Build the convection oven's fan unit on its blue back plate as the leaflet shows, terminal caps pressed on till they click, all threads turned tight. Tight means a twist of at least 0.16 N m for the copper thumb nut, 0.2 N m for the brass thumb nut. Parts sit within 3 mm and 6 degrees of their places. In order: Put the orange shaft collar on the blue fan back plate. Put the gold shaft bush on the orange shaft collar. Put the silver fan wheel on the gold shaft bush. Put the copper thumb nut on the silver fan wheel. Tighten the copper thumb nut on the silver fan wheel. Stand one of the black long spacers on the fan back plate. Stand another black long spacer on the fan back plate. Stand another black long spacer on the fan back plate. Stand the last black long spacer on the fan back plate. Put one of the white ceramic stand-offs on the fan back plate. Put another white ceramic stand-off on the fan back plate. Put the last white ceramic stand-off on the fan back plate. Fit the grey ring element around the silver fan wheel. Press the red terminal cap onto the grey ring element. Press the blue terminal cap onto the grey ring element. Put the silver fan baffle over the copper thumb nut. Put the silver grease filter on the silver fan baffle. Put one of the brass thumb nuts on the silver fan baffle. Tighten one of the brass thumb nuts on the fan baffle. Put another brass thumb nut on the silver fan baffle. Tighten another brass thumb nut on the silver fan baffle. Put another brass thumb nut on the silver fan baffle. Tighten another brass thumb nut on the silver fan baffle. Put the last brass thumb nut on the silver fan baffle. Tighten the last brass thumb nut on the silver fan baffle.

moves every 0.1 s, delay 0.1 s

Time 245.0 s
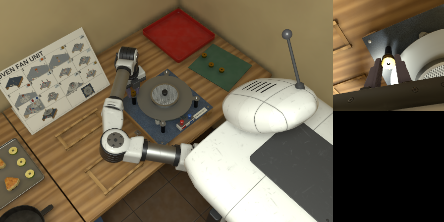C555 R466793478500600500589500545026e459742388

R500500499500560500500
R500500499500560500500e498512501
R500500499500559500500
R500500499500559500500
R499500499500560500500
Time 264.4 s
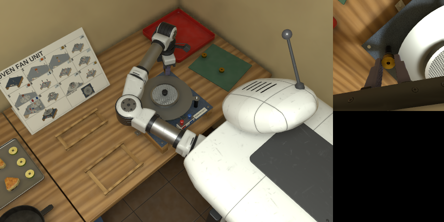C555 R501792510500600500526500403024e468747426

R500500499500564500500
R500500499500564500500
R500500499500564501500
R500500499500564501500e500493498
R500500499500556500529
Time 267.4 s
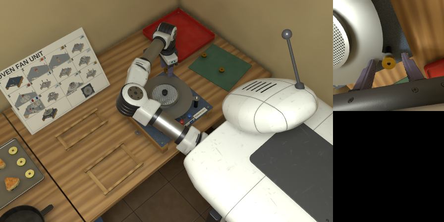C555 R501792510500600500445500583053e472729424

R500500500500484499460
R500500500500498499466
hold
hold
hold
R500500500500500500500
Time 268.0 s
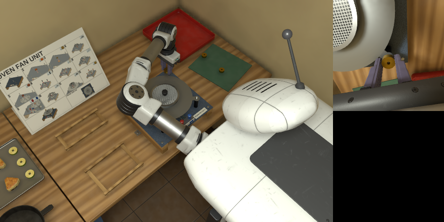C555 R501792510500600500427500568025e472727424

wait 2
R500501500500525500500
R500501500500550500500
R500501500500563500500
R500501500500563501500
R500501500500564501500
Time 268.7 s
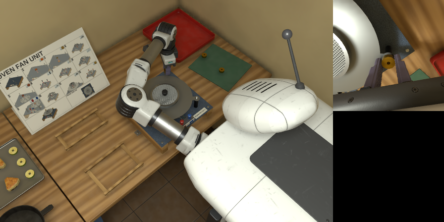C555 R502792510500600500484500599025e471731424

R500501500500564500500
R500501500500564500500
R500501500500564500500
R500501500500564500500e496516501
R500501500500563500500
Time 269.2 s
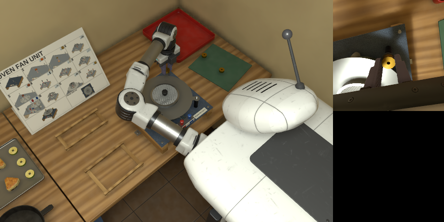C555 R502792510500600500582500557025e469737425

R500501500500563500500
R500501500500564500500
R500501500500564500500
R500501499500564500500
R500501499500564500500
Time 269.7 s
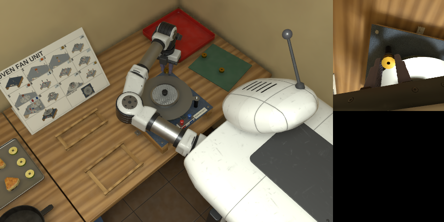C555 R502792510500600500587500451025e468743426

R500501499500564500500
R500501500500564500500
R500501500500564500500
R500501499500564500500
R500501499500563500500
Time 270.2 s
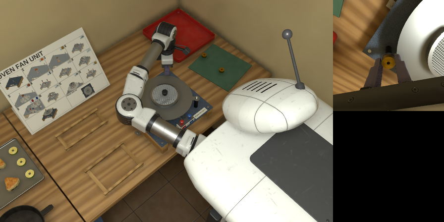C555 R502792510500600500493500400025e468747427

R500501499501563500500
R500501499501564500500e499510501
R500501499500564500500
R500501499500556500527
R500501500500514500500e501486498
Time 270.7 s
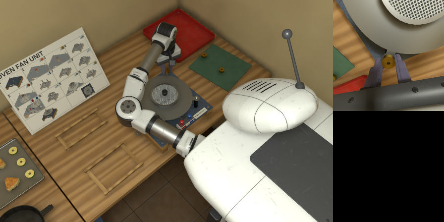C555 R502792510500600500412500453025e468750427

R500501500499468500500
R499500500499442500500
R500500500500437500500
R500500500500436500500
R500500499500436500500
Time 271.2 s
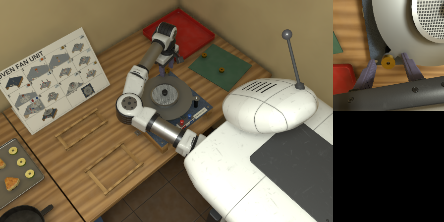C555 R501793510500600500448500414052e468745426

R500500500500436500500
R500499500500436500500
R500500500500436500500
R500500500500437500500
R500500500501437500500e501494499
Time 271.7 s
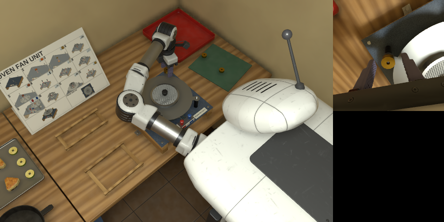C555 R501793510500600500555500417052e469740425

R500500500500436500500
R500500500500436500500
R500499501500436500500
R501500500501437500500
R500500500501437500500
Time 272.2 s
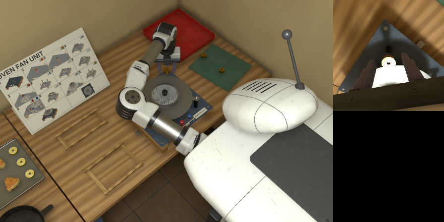C555 R501793510500600500599500514052e470735425

R500500500500436500500
R500499500500436499500e503492501
R500500500500436499500e501496499
R500500500500437500500e498505500
R500500500500437500500
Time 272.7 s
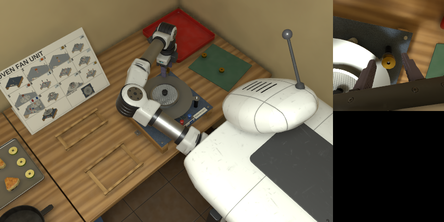C555 R501793510500600500530500595052e471730424

R500500500500436500460e502495500
R500500500500436500460
R500500500500440500460
R500500500500461500500
hold
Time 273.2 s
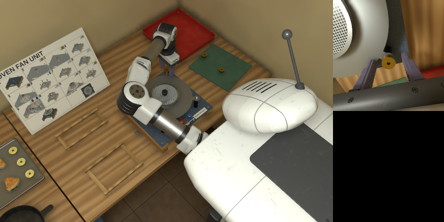C555 R501793510500600500431500572047e473727424

R500500500500498500460
hold
hold
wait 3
R500500500500525500500
R500500500500550500500
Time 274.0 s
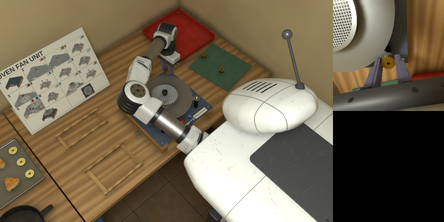C555 R501793510500600500427500568026e473726424

R500500500500562500500
R500500500500563500500
R500500500500564500500
R500500500500564500500
R500500500500563500500
